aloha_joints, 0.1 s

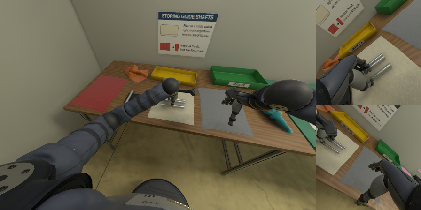R joints 94 64 -86 131 -118 81 -111, 472 -223 1001, 0 0 -100, 100 0 0, 96, tips 15 -12 123, 21 106 124, 4 106 125, -13 107 122, -28 104 102. L joints 52 13 -52 97 20 -95 52, 583 20 897, 0 0 -100, -100 3 0, 22, tips 15 -29 124, 21 -66 125, 4 -66 125, -12 -66 122, -28 -69 109. Torso joints 655. Base. Head 12 48. Camera 127 16 1365, 65 14 -74, 21 -98 0
[0.909, 0.222, -0.915, 1.697, 0.351, -1.666, 0.906, 0.23, 0.015, -0.029, 0.124, 0.021, -0.066, 0.125, 0.004, -0.066, 0.125, -0.012, -0.066, 0.122, -0.028, -0.069, 0.109, 1.640, 1.126, -1.493, 2.292, -2.052, 1.406, -1.945, 1.00, 0.015, -0.012, 0.123, 0.021, 0.106, 0.124, 0.004, 0.106, 0.125, -0.013, 0.107, 0.122, -0.028, 0.104, 0.102, 0.655, 0.000, 0.000, 0.000, 0.212, 0.837]

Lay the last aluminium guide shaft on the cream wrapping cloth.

[0.892, 0.333, -0.870, 1.749, 0.473, -1.572, 0.743, 0.24, 0.016, -0.028, 0.124, 0.021, -0.065, 0.125, 0.004, -0.065, 0.125, -0.012, -0.067, 0.122, -0.028, -0.069, 0.109, 1.641, 1.125, -1.492, 2.292, -2.052, 1.407, -1.944, 1.00, 0.015, -0.012, 0.123, 0.021, 0.106, 0.124, 0.004, 0.106, 0.125, -0.013, 0.107, 0.122, -0.028, 0.104, 0.102, 0.655, 0.000, 0.000, 0.000, 0.212, 0.837]
